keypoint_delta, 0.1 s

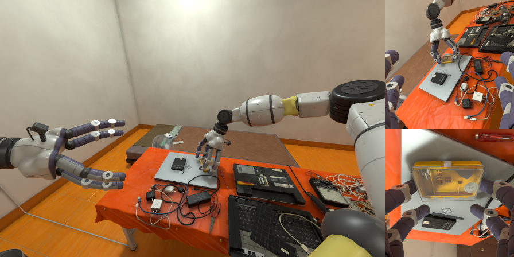R 71 578 672, -37 93 -7, 18 -1 -98, 119, tips 29 -75 234, 29 70 234, -29 59 234, -29 -58 234. L -278 285 393, 84 30 45, 33 38 -87, 202, tips 29 117 235, 29 -117 234, -29 -117 234, -29 117 234. Camera 633, 0 44 90, 100 0 0

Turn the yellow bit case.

R498501499491499472514501509t500505500i500494500m500503500r500497500 L500500500500500500499500500
